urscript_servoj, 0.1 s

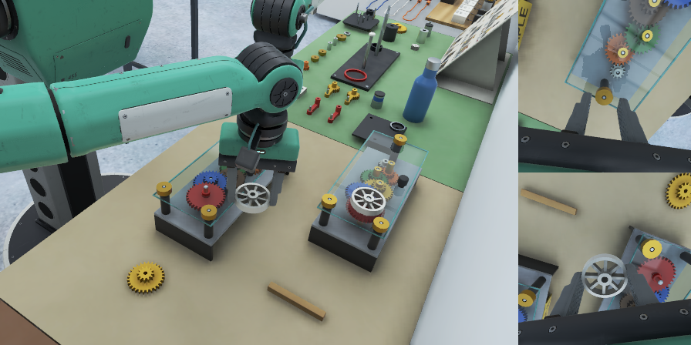R joints 96 33 -92 95 -85 91 -58, 609 -134 130, -1 -1 -100, -86 -51 1, 55. L joints 93 29 -88 110 93 -93 11, 513 69 132, 0 1 -100, -94 -34 -1, 35. Torso joints 505. Base. Camera 843 -570 605, -35 67 -65, 85 52 9
servoj([1.6672, 0.5722, -1.6116, 1.6563, -1.4877, 1.5854, -1.0199]) # right
rq_move(127) # right
servoj([1.6229, 0.5133, -1.5315, 1.9190, 1.6269, -1.6221, 0.1872]) # left
rq_move(173) # left
set_torso([0.505])
set_base([0.000, 0.000, 0.0000])

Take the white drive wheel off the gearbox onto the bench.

servoj([1.6362, 0.5260, -1.6429, 1.5459, -1.5175, 1.5393, -0.9198]) # right
rq_move(149) # right
servoj([1.6258, 0.5135, -1.5291, 1.9190, 1.6306, -1.6244, 0.1871]) # left
set_torso([0.503])
set_base([0.000, 0.000, 0.0006])
